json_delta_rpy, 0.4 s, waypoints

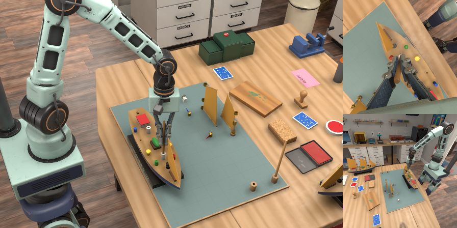R 371 -111 192, -7 -16 -98, -92 40 0, 6. Base. Camera -90 -999 1254, 35 64 -69, 89 -46 3

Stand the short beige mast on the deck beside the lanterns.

{"arm": {"position": {"x": 0.0, "y": 0.0, "z": -5.0}, "rotation": {"roll": 0.0, "pitch": -0.1, "yaw": 0.0}, "grip": 0.00}}
